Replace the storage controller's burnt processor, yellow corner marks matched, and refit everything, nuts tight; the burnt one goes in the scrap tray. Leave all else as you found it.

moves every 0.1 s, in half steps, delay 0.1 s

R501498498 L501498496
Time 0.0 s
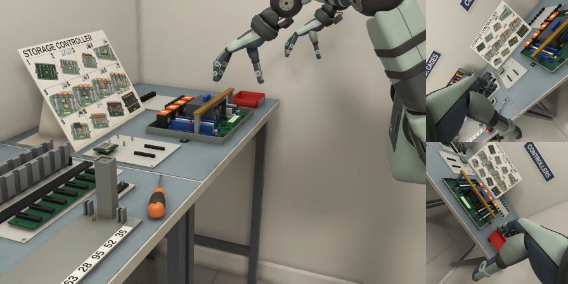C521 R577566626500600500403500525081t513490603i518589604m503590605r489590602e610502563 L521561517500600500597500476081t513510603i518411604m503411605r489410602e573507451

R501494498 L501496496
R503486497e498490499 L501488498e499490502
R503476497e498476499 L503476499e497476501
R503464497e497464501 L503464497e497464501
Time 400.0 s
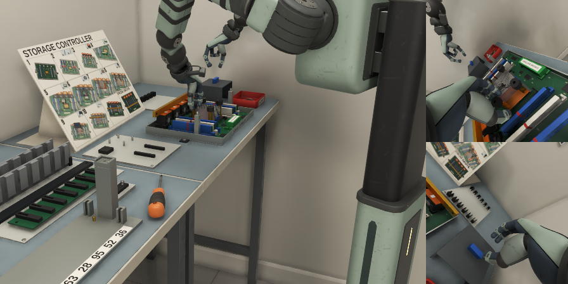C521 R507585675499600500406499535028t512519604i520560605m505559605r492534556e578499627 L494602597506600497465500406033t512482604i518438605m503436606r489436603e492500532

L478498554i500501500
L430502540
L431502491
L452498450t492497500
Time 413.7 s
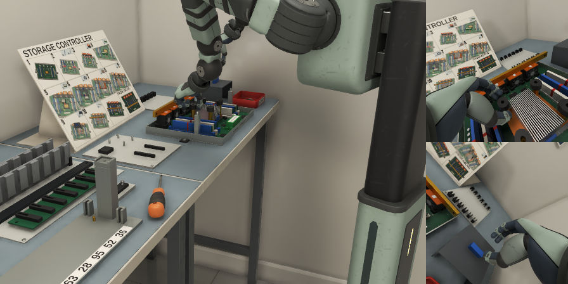C521 R507585674499600500406499535028t512519604i520560605m505559605r492534556e578499627 L490603600518587546593500464034t512484604i520437605m505437605r492466556e492504534

L503496499501498503500t500495500i500505500m500505500
Lm500506500
L501498496t500496500i500505500m500506500
Lt500496500i500505500m500506500
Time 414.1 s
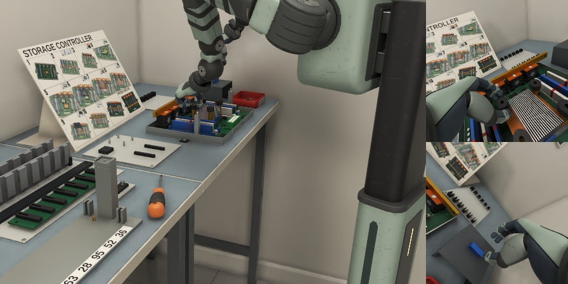C521 R508585674499600500406499535028t512519604i520560605m505559605r492534556e578500627 L490603600517587546594501465027t513481604i520441605m505442606r492466556e493504534

Lt500496500i500505500m500506500
Lt500496500i500505500m500506500
Lt500501500i500505500m500506500
Li500505500m500501500
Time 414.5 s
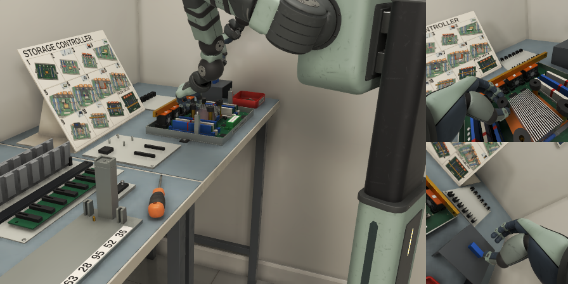C521 R508585674499600500406499535028t512519604i520560605m505559605r492534556e578500627 L490603600517587546594501465018t513478605i520447605m505448606r492466556e493504534

Lt500498500i500501500m500502499
Lt502478493i498508497m499509495r500500498
Lt504462483i497515493m499517491
Li497516493m499517491r500500497
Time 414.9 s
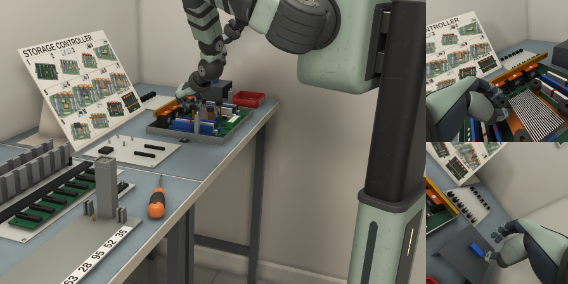C521 R507585674499600500406499535028t512519604i520560605m505559605r492534556e578500627 L490603600517587546594501465015t513478605i520449605m505450605r492466556e493503534

L499498497500502500500i497517492m500517491
L498498499500516500500i497518492r500500498
L498498499500530500500r500500498
L497498501501536498500t505466483m500515492r500500498
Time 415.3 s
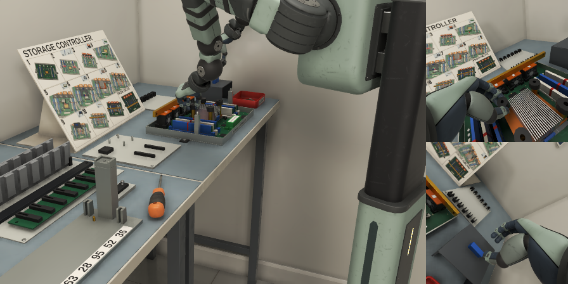C521 R508585674499600500406499535028t512519604i520560605m505559605r492534556e578500627 L490603600519587545592501460012t512475604i518449605m505452605r492466553e492503533

L497498501501536498500
L499496502502536501500t503463480i499519491r500500498
L499496502502538501500t503459476i499521490m502514492r500500498
L499496502500538500500t502460477m503512493
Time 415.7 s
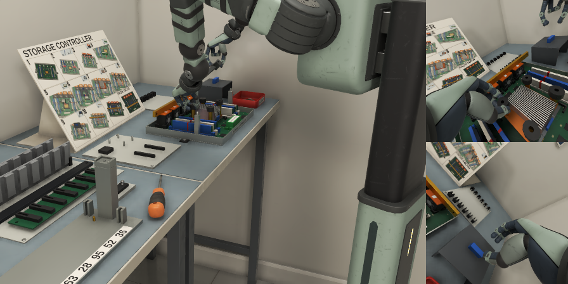C521 R507585674499600500406499535028t512519604i520560605m505559605r492534556e578500627 L490603600531587538578500437011t515476605i519449605m501456603r492466551e489503528

L497494501500534500500t501460477i493518491m502513493r500499498
L501492503503522499500t500457472i493521489m500514492
Lt499455470i493523488
Li495524487m499513493r500499499
